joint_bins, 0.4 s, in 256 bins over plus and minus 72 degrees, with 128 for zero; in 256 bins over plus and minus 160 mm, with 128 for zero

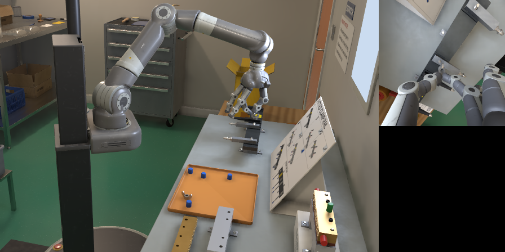R joints -36 41 -68 88 10 92 117, 625 -85 146, -1 0 -100, -100 0 1, 0, tips 0 -11 175, 30 105 172, 0 9 178, -30 95 176. Torso joints 673. Base. Camera -148 -1534 730, 30 87 -38, 95 -31 5

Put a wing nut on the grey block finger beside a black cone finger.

128 128 128 129 129 127 128 0 128 128 128 128 128 128 128 128 128 128 128 128 128 128 128 128
